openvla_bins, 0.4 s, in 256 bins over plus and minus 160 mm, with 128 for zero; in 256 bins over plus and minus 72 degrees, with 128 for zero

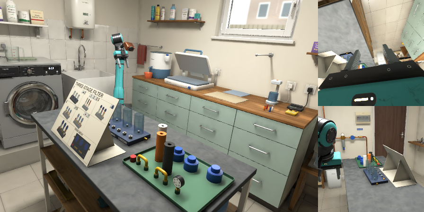R -280 -316 1636, 24 97 -1, 71 -17 69, 66. Base. Camera 1378, 7 -95 -31

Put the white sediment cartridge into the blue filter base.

128 128 128 128 128 128 153 119 137 126
